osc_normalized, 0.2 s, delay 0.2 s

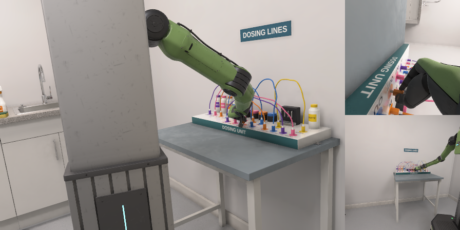R 450 -661 874, 45 -72 -53, 87 49 8, 2, tips 16 34 124, 16 58 125, 6 45 63, -10 43 56. Base. Camera -882 6 1220, 96 -22 -19, -24 -97 -9

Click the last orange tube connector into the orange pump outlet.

[-0.003, -0.001, -0.023, -0.002, -0.002, -0.007, 1.00, 0.003, 0.036, -0.020, 0.006, -0.026, -0.016, 0.000, 0.000, 0.000, 0.000, 0.000, 0.000, 0.000, 0.000, 0.000]
